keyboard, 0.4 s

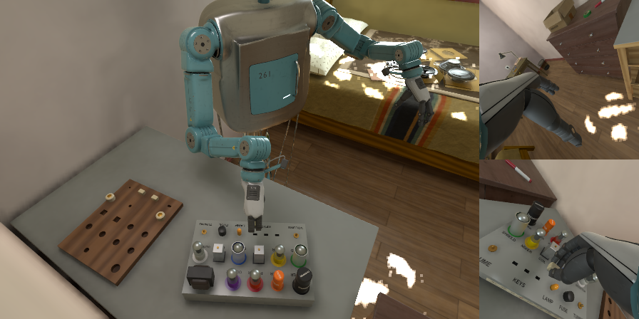R 26 683 439, 0 100 0, -13 0 -99, 10, tips 15 34 124, 24 60 125, 6 59 126. L 614 611 851, 0 100 0, -47 0 88, 96, tips 15 12 123, 21 -106 124, 4 -106 125. Base. Camera 816, -2 70 72, 100 3 0

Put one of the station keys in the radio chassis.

R> d57 f33 w5 q3 x10
